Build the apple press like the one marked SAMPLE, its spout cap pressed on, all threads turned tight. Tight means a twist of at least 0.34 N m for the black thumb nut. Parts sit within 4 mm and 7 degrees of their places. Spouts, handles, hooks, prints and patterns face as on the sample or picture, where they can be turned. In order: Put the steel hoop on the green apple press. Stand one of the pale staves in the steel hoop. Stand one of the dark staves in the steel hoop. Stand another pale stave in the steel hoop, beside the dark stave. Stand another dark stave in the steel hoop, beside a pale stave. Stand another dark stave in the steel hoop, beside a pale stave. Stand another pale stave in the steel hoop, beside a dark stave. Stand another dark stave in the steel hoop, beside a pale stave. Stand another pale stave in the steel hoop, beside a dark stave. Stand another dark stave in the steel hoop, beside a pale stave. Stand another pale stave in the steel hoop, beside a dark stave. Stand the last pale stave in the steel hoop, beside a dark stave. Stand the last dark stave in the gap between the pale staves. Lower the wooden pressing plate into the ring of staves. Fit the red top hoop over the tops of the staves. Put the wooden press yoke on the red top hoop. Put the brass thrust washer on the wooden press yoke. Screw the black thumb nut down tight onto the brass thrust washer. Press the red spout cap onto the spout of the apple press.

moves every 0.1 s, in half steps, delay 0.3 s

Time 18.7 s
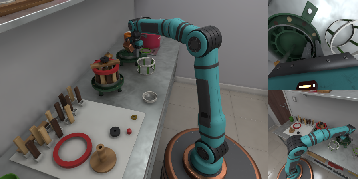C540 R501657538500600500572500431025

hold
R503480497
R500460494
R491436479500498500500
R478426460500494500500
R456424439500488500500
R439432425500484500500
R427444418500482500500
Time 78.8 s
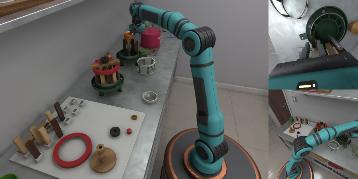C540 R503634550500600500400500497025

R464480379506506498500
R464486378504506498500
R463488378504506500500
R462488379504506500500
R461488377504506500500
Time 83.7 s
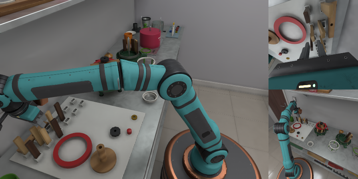C540 R400639358508597524405500531025

R500508500
R499522498500502500500
R499536496
R501542497
R502538499
R502528499
R502514499
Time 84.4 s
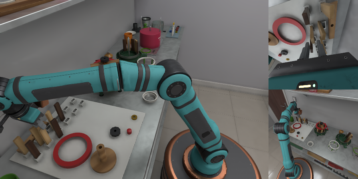C540 R400643358508597524405500531025

hold
hold
R502496499501500502475
hold
hold
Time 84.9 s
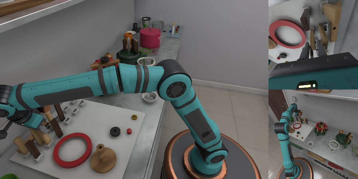C540 R400649357508597524405500531025

hold
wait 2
R502480499
R503462501
R503442501
R504434507
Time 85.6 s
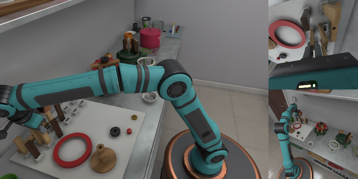C540 R399649357508597525405500531010

R503432528500502500500
R504438558
R515452588500504500500
R530466606500504500500
R544478616500504500500
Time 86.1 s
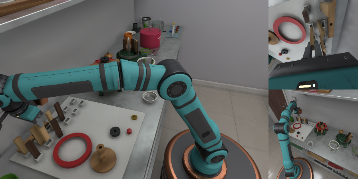C540 R400638359508597525405500532010

R553486619500504500500
R552488621500504500500
R547488623
R539488626
R533488626502504499500
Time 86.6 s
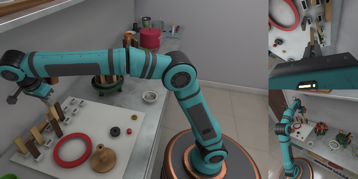C540 R406631382509597523406500534010

R529488628
R526488629503504501500
R524488630501504502500
R523486631
R521488630
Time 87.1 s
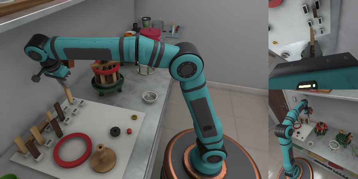C540 R415629411509597523407500537010

R520488630502502499500
R522490630502504499500
R522490630
R525490629501504502500
R526488628501504502500
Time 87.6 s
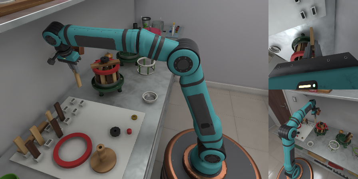C540 R419627441509597523408500539010

R531490629
R535492627502504499500
R544492625
R550492622500504500500
R558494618
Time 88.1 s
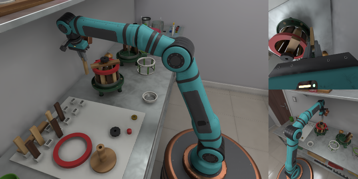C540 R424625471510597522409499542010

R564496616500504500500
R570494613
R572492612503504501500
R575494610
R575494608
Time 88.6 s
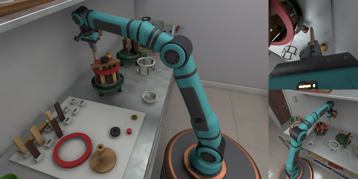C540 R435624499510597521410500544010

R577494607500502500500
R578494608500504500500
R580494607
R579496608502504499500
R576500605
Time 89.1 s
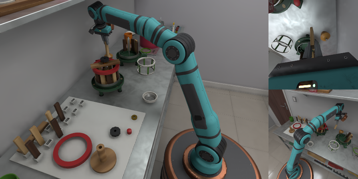C540 R452624525510597522411499546010

R571506603500504500500
R555520589
R534534570
R514536542
R506532522
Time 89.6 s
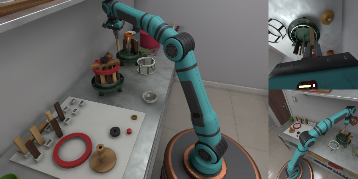C540 R469624550511597521412499548010

R501520506
hold
hold
hold
hold
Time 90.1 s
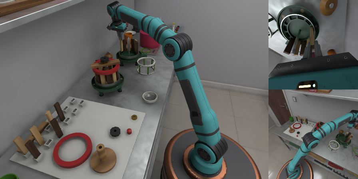C540 R473632560511597521413500549010

hold
hold
R503496496
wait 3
R502502499502502499500
R502508499503502498500
R502514499
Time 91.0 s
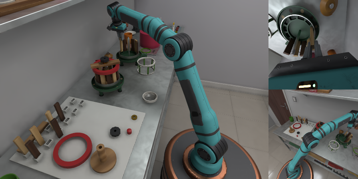C540 R473632560511597521413499549010

R502516499
R503518501502500499500
R503518501
R502516499
R503512498
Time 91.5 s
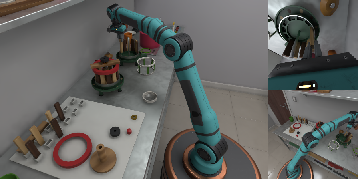C540 R473635560512597522413500550010

R503506498
hold
hold
hold
R502496499500500500515
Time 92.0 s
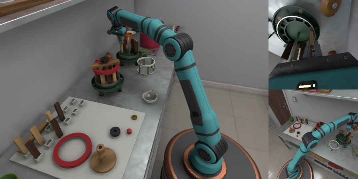C540 R473639560513597523413500550010

hold
hold
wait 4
R503480498
R501462495
R496442481
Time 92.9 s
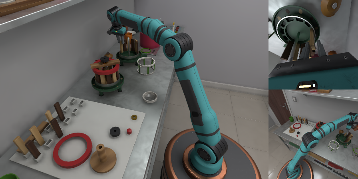C540 R473639560513597523413500550025

R487436461497500502500
R474442430495498503500
R461456403493498504500
R453470384493496504500
R450478379493496504500
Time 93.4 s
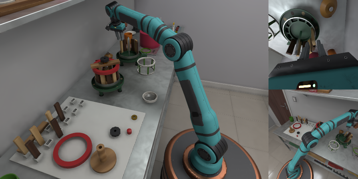C540 R471629556512597522413500549025

R451486378492496502500
R449488377494496501500
R450490377495496503500
R451490377495496503500
R452490378495496503500
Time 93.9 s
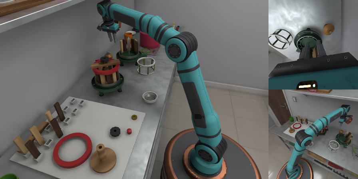C540 R460624530510598517412500547025

R450492380
R449494378496496502500
R450494377495496503500
R451492377495496503500
R451494379495496503500
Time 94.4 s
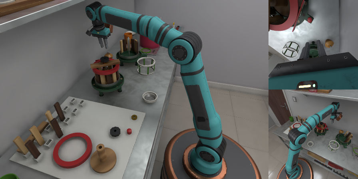C540 R448622502508599514410501545025

R449496378
R449496378496496502500
R450498378495496503500
R453500377495496502500
R452504379495496502500
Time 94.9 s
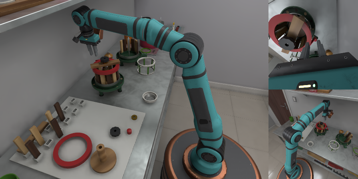C540 R436622475506599512409501542025

R452506377495496502500
R452510379
R450512378494496502500
R451512378
R451514377494496502500
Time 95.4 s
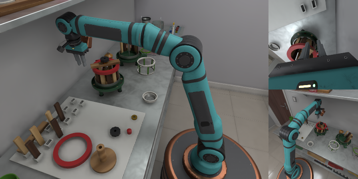C540 R424623447505600509408501539025

R453516379494496502500
R452518379494496502500
R453522379493496505500
R453526383493496505500
R459536396493498505500
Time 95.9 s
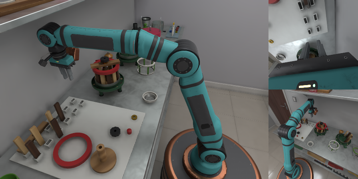C540 R412627420503600506407501536025

R466546414493498505500
R479548444
R492538471
R498520490498500501500
hold
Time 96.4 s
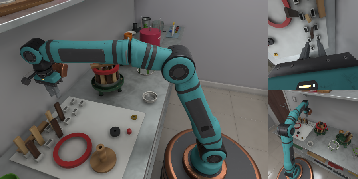C540 R402636396500600501406500534025

hold
hold
R504508499
R504520499
R504536499
R502542499
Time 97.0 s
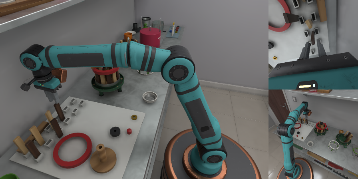C540 R401640394500600500406500534025

R504538499
R502528499
hold
hold
hold
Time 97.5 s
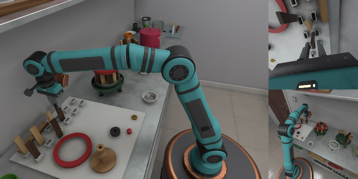C540 R402648394500600500406500534025

R501496497500500500475
hold
hold
R504498499
hold
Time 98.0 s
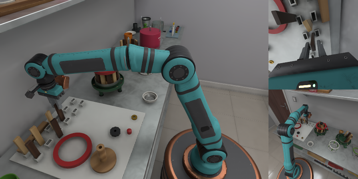C540 R402650394500600500406500534024

hold
R502482499
R502464499
R502442499
R506432504
